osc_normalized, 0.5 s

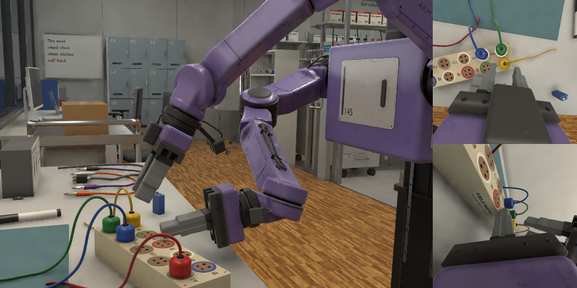R 606 151 861, 98 -2 -18, 18 -1 98, 0. L 637 87 913, 48 -2 -87, -4 -100 0, 39. Camera 751 847 1111, -31 -94 -15, -95 31 1

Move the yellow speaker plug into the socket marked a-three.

[0.000, 0.001, 0.000, 0.000, 0.000, 0.000, 1.00, 0.077, -0.011, -0.182, -0.007, 0.010, 0.001, 0.18]
